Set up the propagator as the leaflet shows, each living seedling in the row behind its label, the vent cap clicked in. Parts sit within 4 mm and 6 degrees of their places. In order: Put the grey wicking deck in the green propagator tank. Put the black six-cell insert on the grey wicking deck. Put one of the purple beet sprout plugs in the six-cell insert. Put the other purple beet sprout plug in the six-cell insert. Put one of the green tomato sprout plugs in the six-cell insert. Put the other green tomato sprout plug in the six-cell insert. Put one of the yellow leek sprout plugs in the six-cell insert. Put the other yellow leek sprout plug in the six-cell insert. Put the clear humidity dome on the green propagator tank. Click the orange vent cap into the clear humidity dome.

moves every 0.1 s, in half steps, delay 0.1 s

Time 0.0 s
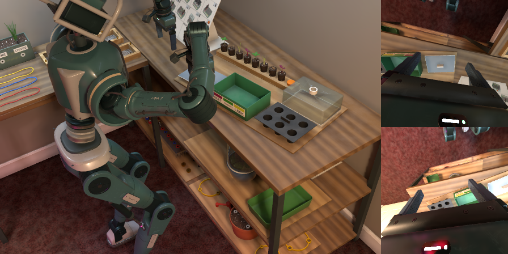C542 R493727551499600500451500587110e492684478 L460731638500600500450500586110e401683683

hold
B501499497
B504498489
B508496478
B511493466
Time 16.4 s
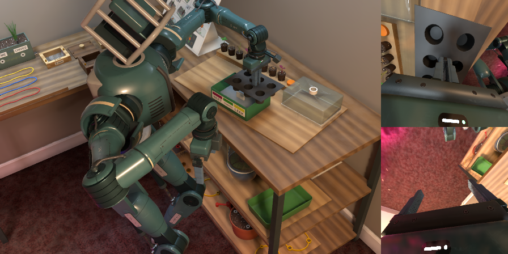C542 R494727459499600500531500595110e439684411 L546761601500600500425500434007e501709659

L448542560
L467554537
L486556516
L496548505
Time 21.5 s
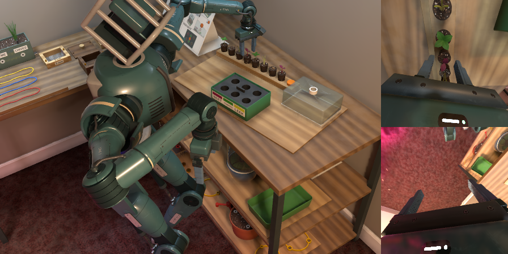C542 R494727459499600500531500595110e439684411 L547778681500600500411500455049e475706669

L500530500
L500522500500500500497
hold
L500502500
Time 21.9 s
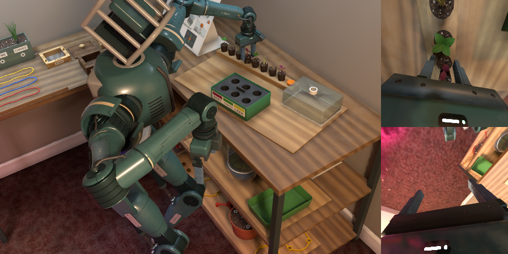C542 R494727459499600500531500595110e439684411 L547784681500600500411500455043e477706668

hold
L500500500500500500497
L500500500500500500496
L500500500500500500497
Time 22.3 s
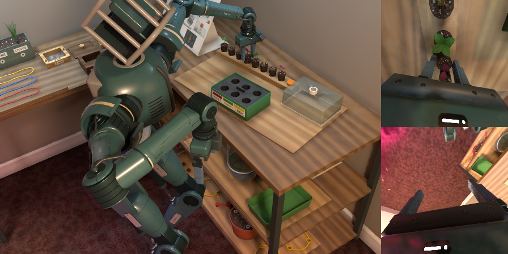C542 R494727459499600500531500595110e439684411 L547784681500600500411500455039e477706668

hold
L500500500500500500497
hold
L500500500500500500497
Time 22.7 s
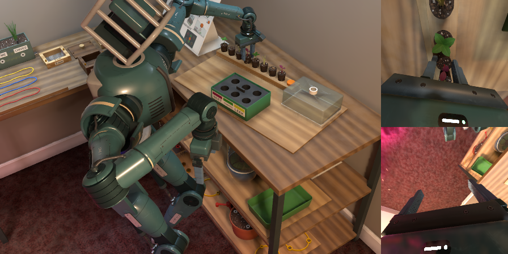C542 R494727459499600500531500595110e439684411 L547784681500600500411500455034e477706668

hold
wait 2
L500482500
L499462498e485504505
L493436486
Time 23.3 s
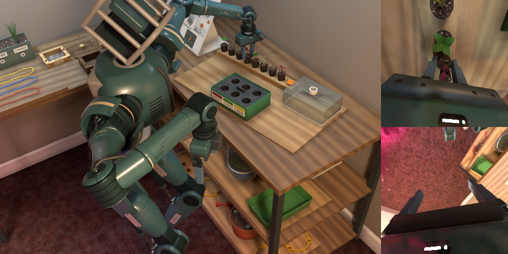C542 R494727459499600500531500595110e439684411 L547782681500600500411500455033e477706668

L484424468
L468432442
L456450419
L450466406
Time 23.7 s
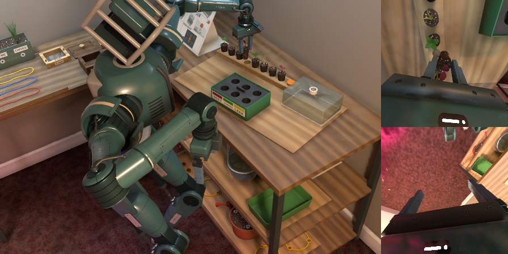C542 R494727459499600500531500595110e439684411 L543768672500600500411500455033e469705669

L450478402e461498502
L449488400e467504501
L448494398
L447500397
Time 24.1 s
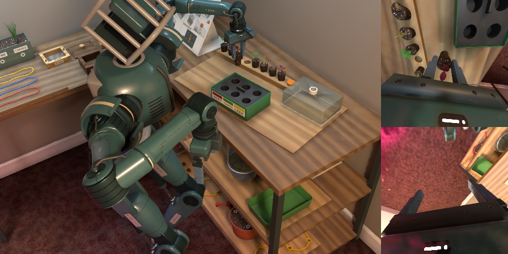C542 R494727459499600500531500595110e439684411 L533763652501600501411501455033e460705670

L448502398
L449506400
L451508404e509502500
L460508422e514510502
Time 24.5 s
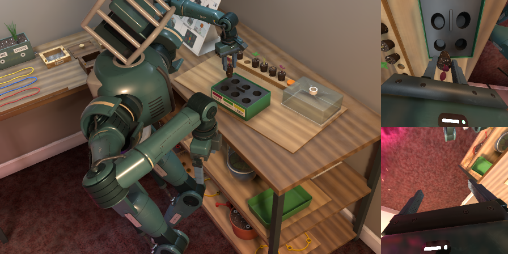C542 R494727459499600500531500595110e439684411 L522764631501600501411501455033e458703670

L471506443e513508503
L486502469
hold
hold
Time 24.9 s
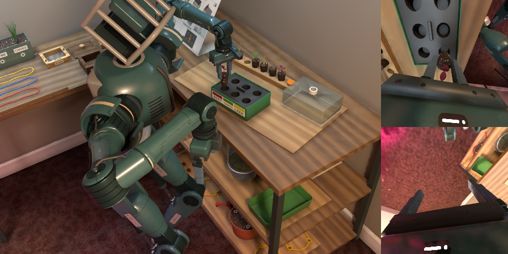C542 R494727459499600500531500595110e439684411 L517765620500600500411500455033e461704670

hold
L500520500
L502542499498498501500
L502556499
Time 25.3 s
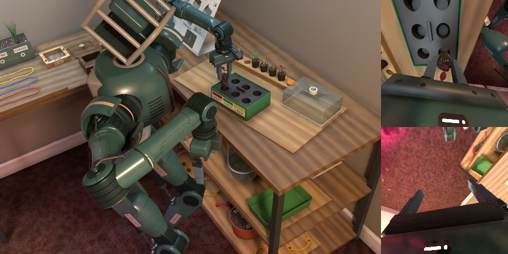C542 R494727459499600500531500595110e439684411 L517768620500600500411500455033e461704670

L503556501
L500544500
L500528500
L500514500
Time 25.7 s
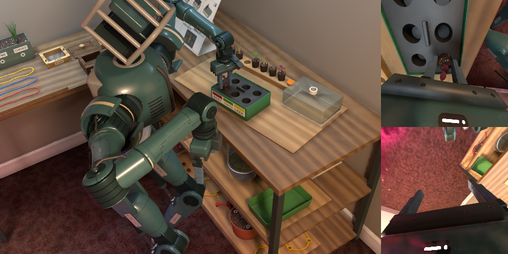C542 R494727459499600500531500595110e439684411 L517778620500600499411499454033e464703670

L500504500
hold
hold
L501500502500500500511
L501498502
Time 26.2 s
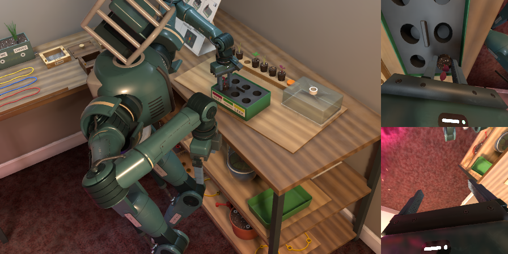C542 R494727459499600500531500595110e439684411 L517779620500600499411500454033e465703670

L501482502
L500462500500500500508
L507434501
L519418506e499512498
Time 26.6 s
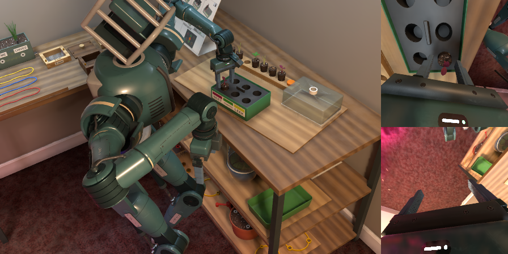C542 R494727459499600500531500595110e439684411 L518774620500600499411500454053e463703670

L553426520
L585448531
L609472537
L614492538502502499500
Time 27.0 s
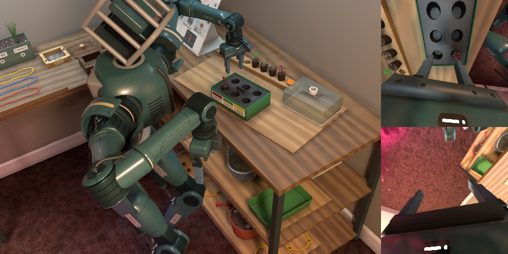C542 R494727459499600500531500595110e439684411 L531760625500600499411499454053e468705669

L615504540
L615512540502500499500
L615518540
L614520538
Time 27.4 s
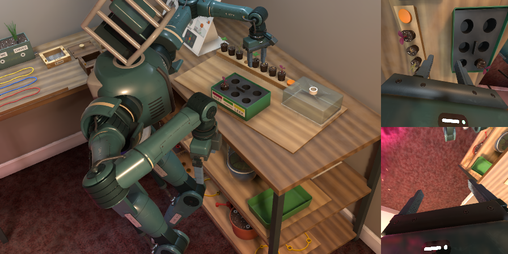C542 R494727459499600500531500595110e439684411 L554761634499600499411499454053e485707666

L609524538e580510464
L601524536e574506460
L580520529
L556516521
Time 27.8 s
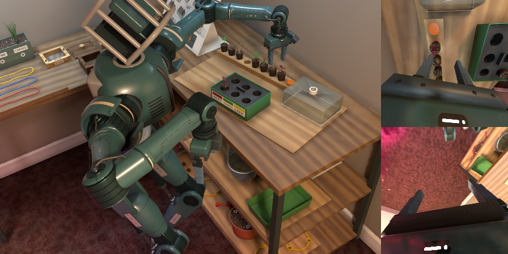C542 R494727459499600500531500595110e439684411 L576765642499600499411499454053e502710659

L529508512
hold
hold
hold
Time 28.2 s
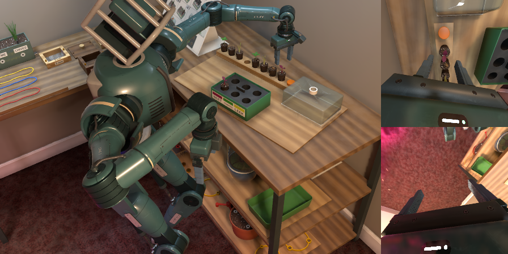C542 R494727459499600500531500595110e439684411 L581767644500600500411500454053e507711655

L500518500
L500536500
L500554500
L500562500500500500497
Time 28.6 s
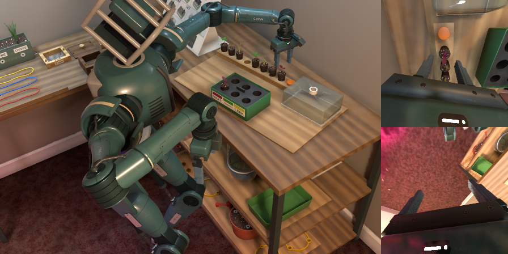C542 R494727459499600500531500595110e439684411 L581771644500600500411500454053e507711655

L500558500500500500496
L500546500
L502532499501500497497
L500522500
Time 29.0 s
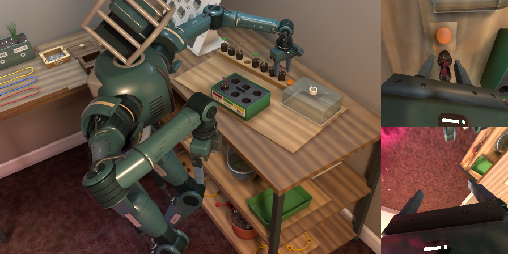C542 R494727459499600500531500595110e439684411 L581783644500600500411500454046e508714654

L500512500500500500497
hold
hold
L500498500500500500497
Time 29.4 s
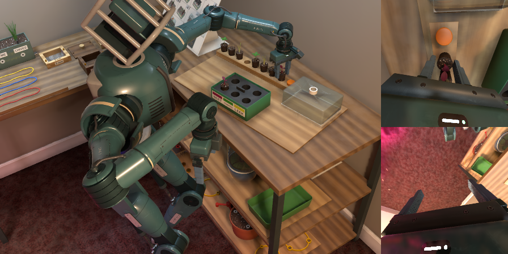C542 R494727459499600500531500595110e439684411 L581785644500600500411500454043e508715653

hold
L500500500500500500497
L500500500
L500500500500500500497
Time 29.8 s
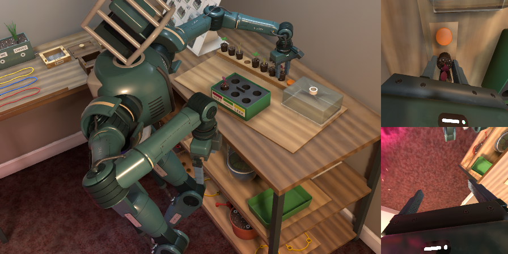C542 R494727459499600500531500595110e439684411 L581785644500600500411500454037e508715653

hold
hold
L500500500500500500497
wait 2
L500482500
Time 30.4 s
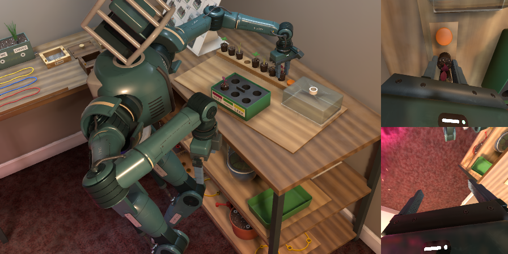C542 R494727459499600500531500595110e439684411 L581785644500600500411500454033e508715653

L497462499
L487438497
L470424495
L443428489
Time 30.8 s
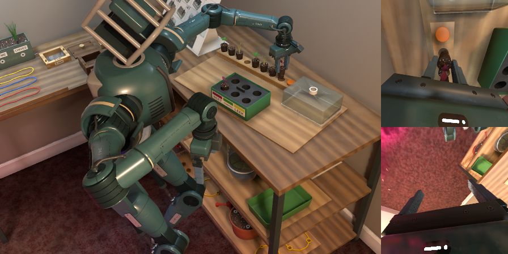C542 R494727459499600500531500595110e439684411 L580775643500600500411501454033e507713655

L417444482
L400464479
L394478478
L392490477
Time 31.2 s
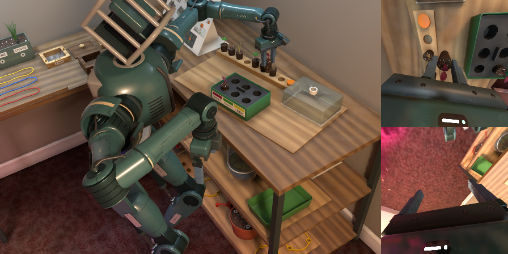C542 R494727459499600500531500595110e439684411 L562765639501600501411501454033e493709663

L392498477
L392504477e419490521
L396508477e422496515
L418508479e437492508
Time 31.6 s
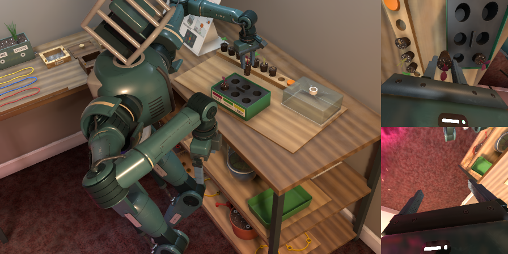C542 R494727459499600500531500595110e439684411 L540764634501600501411501454033e475705668

L441508485e457494504
L470506493e480500501
L490502498e493496499
L498502501e502500499
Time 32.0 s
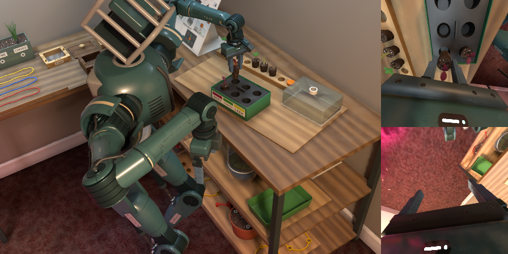C542 R494727459499600500531500595110e439683411 L529765632501600500411501454033e465704670

Le502504499
hold
L500504500
L502520499499502503500
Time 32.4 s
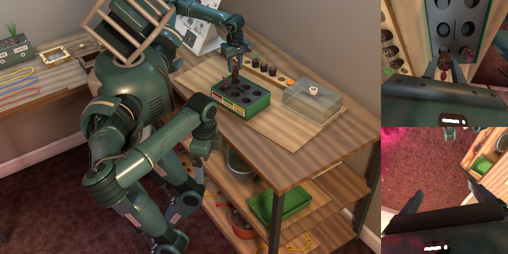C542 R494727459499600500531500595110e439683411 L529765632500600500411500454033e465704670

L503538501
L503552501
L500554500
L500542500
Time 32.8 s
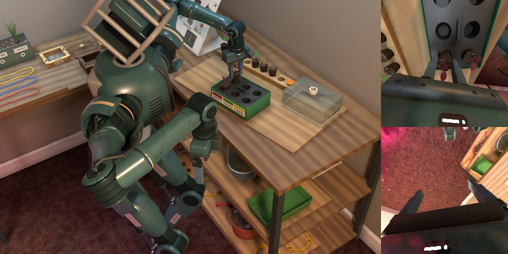C542 R494727459499600500531500595110e439683411 L530774632499600500411499455033e467704670

L500528500
hold
L500504500
hold
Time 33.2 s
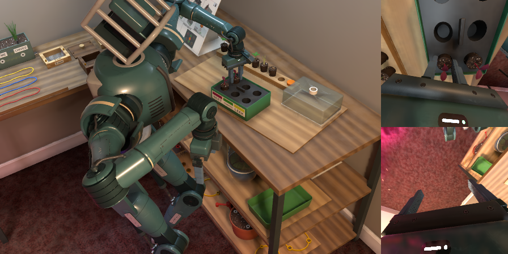C542 R494727459499600500531500595110e439683411 L530779632499600500411499455033e469704669

hold
L500500500500500500511
hold
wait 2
L500490500
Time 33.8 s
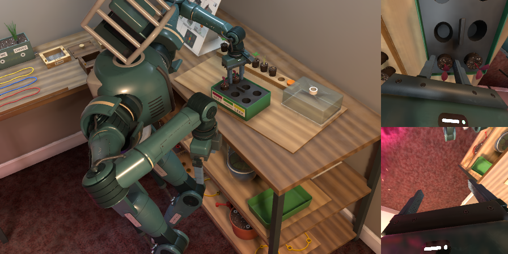C542 R494727459499600500531500595110e439683411 L530779632499600500411499455044e469704669

L500474500
L499450503500500500508
L498426510
L498422535
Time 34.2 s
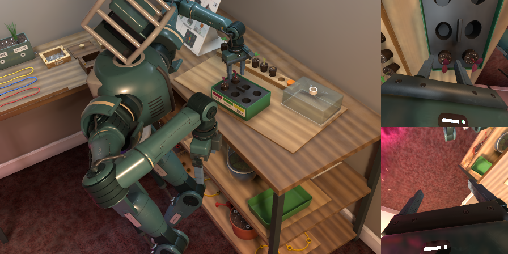C542 R494727459499600500531500595110e439683411 L530772632499600500411499455052e467704670

L493436571e455500500
L491460601e442500500
L488480614e445498499
L488494618e456498498
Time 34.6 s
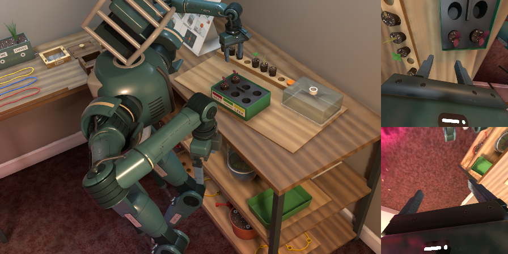C542 R494727459499600500531500595110e439684411 L528760648499600500411499455052e458703670

L490504617e470498498
L490510617502498499500e479498497
L490514617e486500498
L490516617e500502500
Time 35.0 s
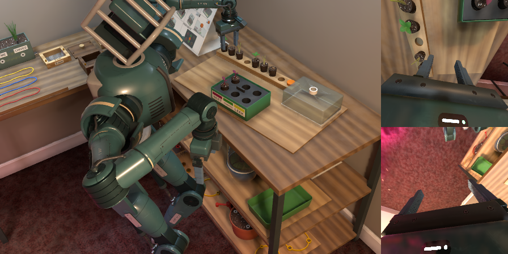C542 R494727459499600500531500595110e439684411 L525760673499600500411499454052e451703669

L489518615e510504502
L490520613e517508503
L490522608
L493520591
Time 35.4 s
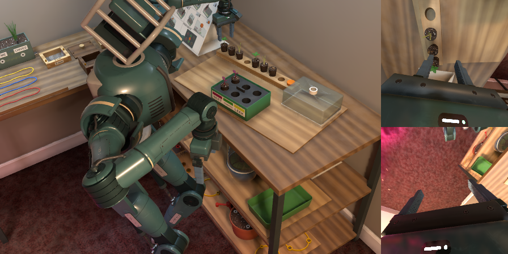C542 R494727459499600500531500595110e439683411 L522764697499600500411499454052e452704669

L496514567502500499500
L499508538
L501504515
hold
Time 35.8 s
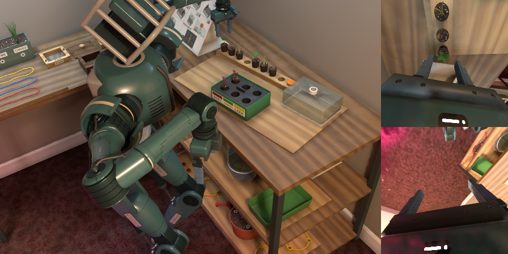C542 R494727459499600500531500595110e439683411 L521767709500600500411500454052e458705670

hold
L501516502
L502534504
L504552503
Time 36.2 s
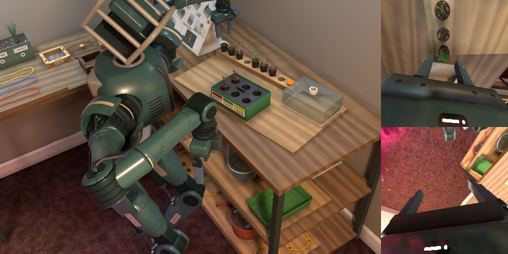C542 R494727459499600500531500595110e439683411 L521769710500600500411500454052e458705670

L503562501499502498497e510518502
L500556500
L500544500500500500497
L500530500
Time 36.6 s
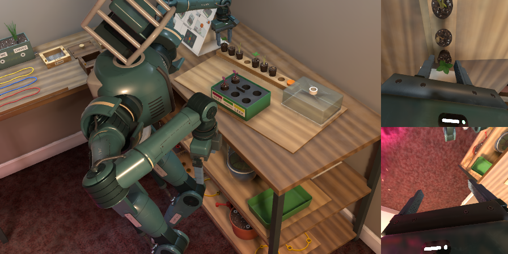C542 R494727459499600500531500595110e439684411 L521781710500600500411500455046e460707670

L500522500500500500497
L500510500
hold
hold
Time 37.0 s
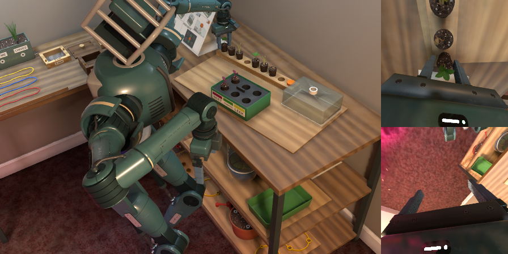C542 R494727459499600500531500595110e439684411 L521785710500600500411500455043e462708670

L500500500500500500497
L500500500500500500496
L500500500500500500497
L500500500
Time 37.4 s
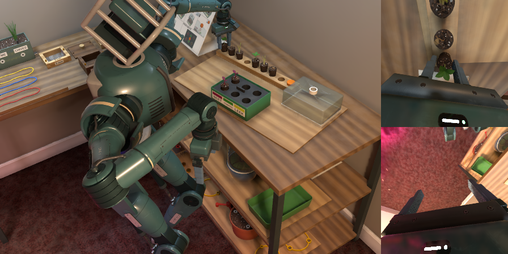C542 R494727459499600500531500595110e439684411 L521785710500600500411500455037e462708670

L500500500500500500497
hold
L500500500500500500497
hold
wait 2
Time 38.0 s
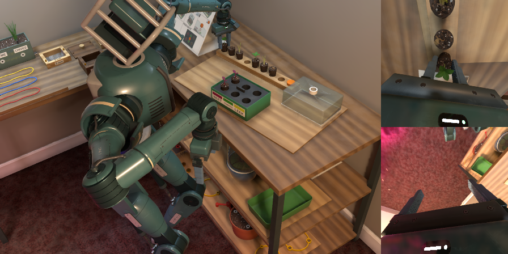C542 R494727459499600500531500595110e439684411 L521785710500600500411500455034e462708670

L500482500
L500462500
L497434499500506500500
L501414493500514500500
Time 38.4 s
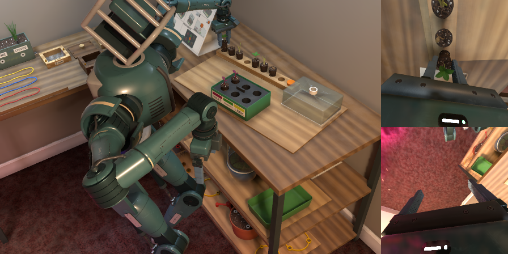C542 R494727459499600500531500595110e439684411 L521779710500600500411500455034e461707670

L501410466500520500500e470490499
L503422436500524500500
L503440413500524500500
L505456399500524500500
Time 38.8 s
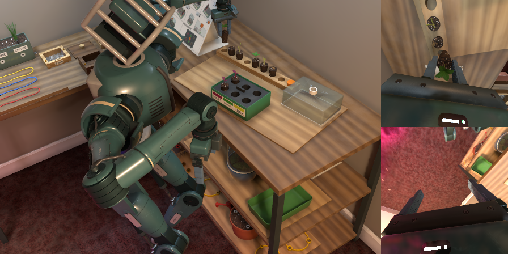C542 R494727459499600500531500595110e439684411 L522762701500600500405500469034e455704669

L505468392498524501500
L505476387498526501500e486502498
L505482387498526501500
L505484387498524501500
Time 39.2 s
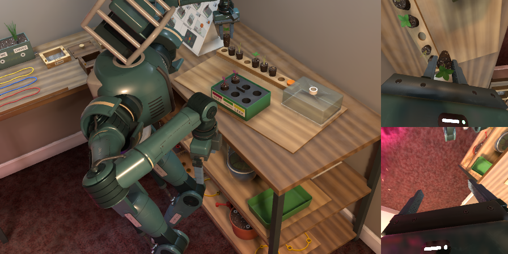C542 R494727459499600500531500595110e439684411 L523755678500600501401500487034e449702669

L504490385498524501500
L507492386498524501500e520506503
L507496386498526501500
L505498387498526501500
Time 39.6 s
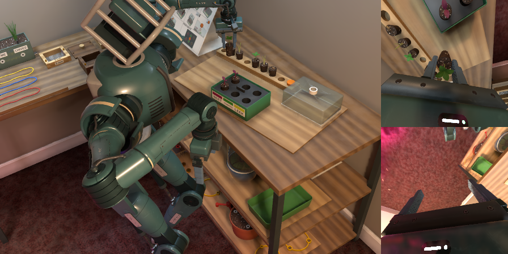C542 R494727459499600500531500595110e439684411 L525753655500600500400500505034e451703669

L505502387500524500500
L505504387500524500500
L505510387498524501500
L504516390498524501500
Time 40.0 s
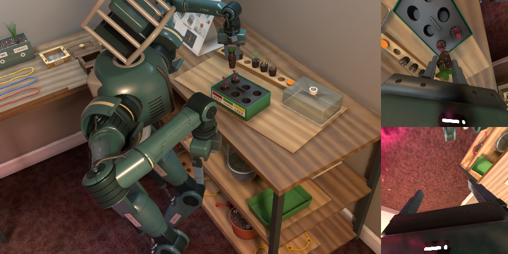C542 R494727459499600500531500595110e439684411 L526753631500600501403500523034e461703670

L505526396498524501500
L505538405498524501500
L503546440500520500500
L501546475499514498500
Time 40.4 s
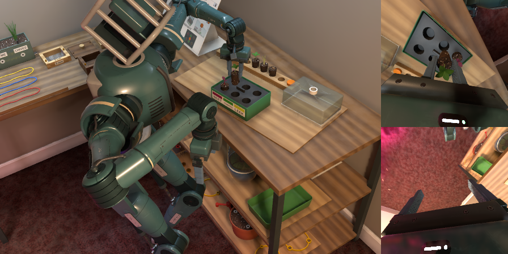C542 R494727459499600500531500595110e439684411 L528760610499600501408499539034e479705668

L498530496
hold
L501500502500500500500
hold
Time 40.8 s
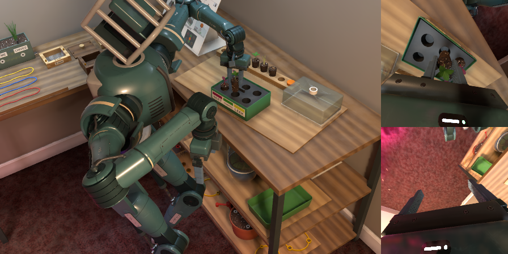C542 R494727459499600500531500595110e439684411 L528765609500600500410500543034e481705667

L502502499
L500520500
L500540500
L500552500
L500556500
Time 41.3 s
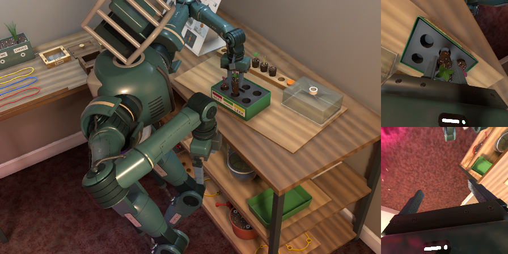C542 R494727459499600500531500595110e439684411 L528769609500600500410500543034e482706667

L498544501
L500528500500502500500
L500514500
hold
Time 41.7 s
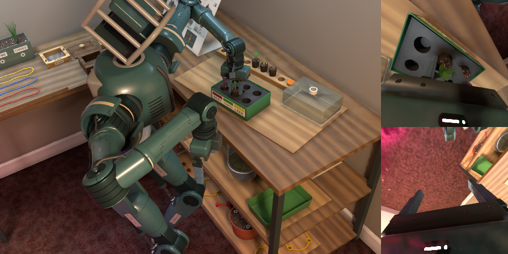C542 R494727459499600500531500595110e439684411 L528778609500600501410499544034e484706667

hold
hold
L500498500500500500510
hold
hold
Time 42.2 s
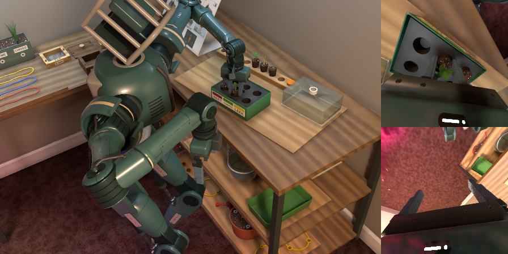C542 R494727459499600500531500595110e439684411 L528779609500600501410499544035e484706666

hold
L501490502
L501474502
L502448504500498500509
